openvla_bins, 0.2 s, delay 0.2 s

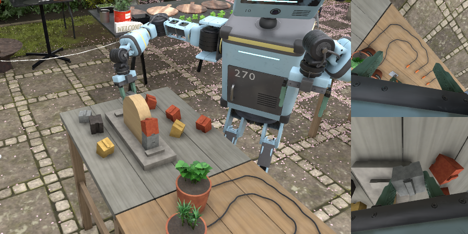R -228 -101 1691, 19 92 35, 69 -38 61, 55. L 397 -31 1078, -4 84 55, 89 27 -36, 110. Base. Camera 1771, 3 -84 -55

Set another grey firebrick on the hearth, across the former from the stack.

124 144 104 128 144 138 104 128 128 128 128 128 128 255 128 128 128
